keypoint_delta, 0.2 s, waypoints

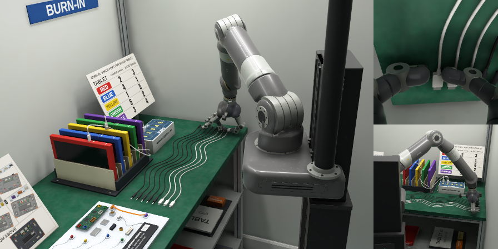R 158 843 1750, -3 98 18, -91 -10 40, 14, tips 0 -20 158, 30 123 159, 0 17 160, -30 125 157. Base. Camera 854, -2 41 91, 100 6 0

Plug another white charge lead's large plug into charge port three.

R502504499501501500494499504t500500500i500504496m500500500r500500500 B500500500
